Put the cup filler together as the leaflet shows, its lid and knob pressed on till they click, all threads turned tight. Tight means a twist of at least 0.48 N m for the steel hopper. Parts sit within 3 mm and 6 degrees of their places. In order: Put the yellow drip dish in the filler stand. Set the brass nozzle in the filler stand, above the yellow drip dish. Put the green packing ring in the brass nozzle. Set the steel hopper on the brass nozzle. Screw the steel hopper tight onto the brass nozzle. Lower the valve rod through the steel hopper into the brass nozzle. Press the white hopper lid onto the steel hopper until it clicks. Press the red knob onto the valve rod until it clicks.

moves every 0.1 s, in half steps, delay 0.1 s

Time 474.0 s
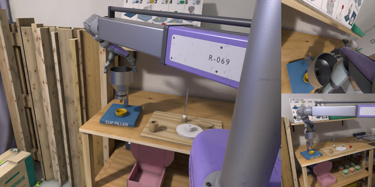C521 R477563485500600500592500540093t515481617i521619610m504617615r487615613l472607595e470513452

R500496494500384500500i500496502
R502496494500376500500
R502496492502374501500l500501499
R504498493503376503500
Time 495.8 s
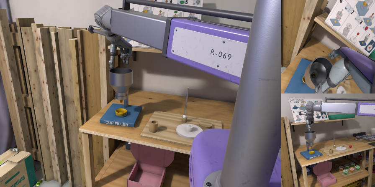C521 R477554484500600501548500588093t516490622i523604619m506605623r491532580l481533572e483506438

R528494497500504500500t499510500i500477503m500492500
R553492495500508500500t500511500i500484501m500490500
R578492493500510500500t500511500i500487500m500489500
R598498490500508500500t500511500i500488500m500488500
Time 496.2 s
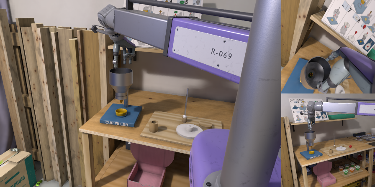C521 R482553484500600500550500586073t515500622i524578623m506598623r491531578l482533570e487506438

R609504487500506500500t500510500i500496500m500488500
R611512487500506500500t500509500i500496500m500489500
R611518487t500508500i500497500m500489500
R613522488t500509500m500489500
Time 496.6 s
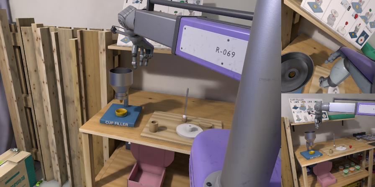C521 R503554482499600500555500584049t515512622i524568623m506583623r491531578l482533570e505507435

R611524487t500509500m500489500
R611526487t500509500m500489500
R611528487t500508500m500495500
R609526487500502500500t500504500m500496500
